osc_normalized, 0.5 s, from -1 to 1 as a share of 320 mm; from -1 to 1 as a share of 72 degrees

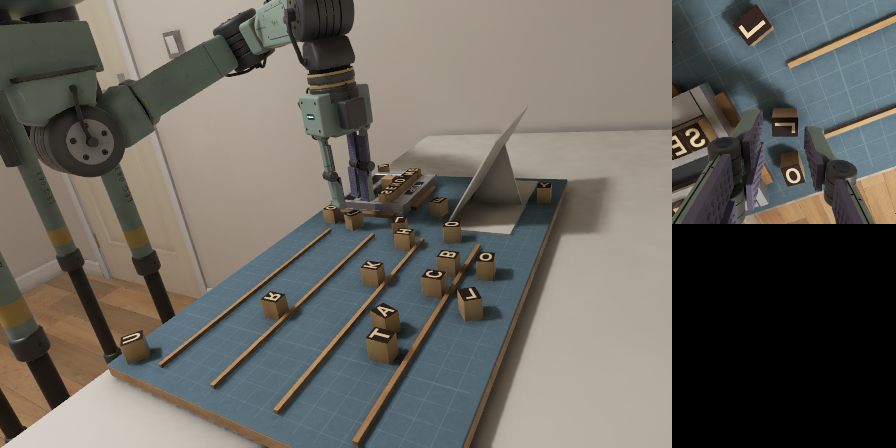R 648 73 76, 0 1 -100, -56 -83 -1, 30. Base. Camera 893 -506 295, -40 83 -39, 92 36 -16

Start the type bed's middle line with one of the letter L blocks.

[0.002, -0.001, -0.041, -0.004, 0.003, 0.004, 0.50, 0.000, 0.000, 0.000]
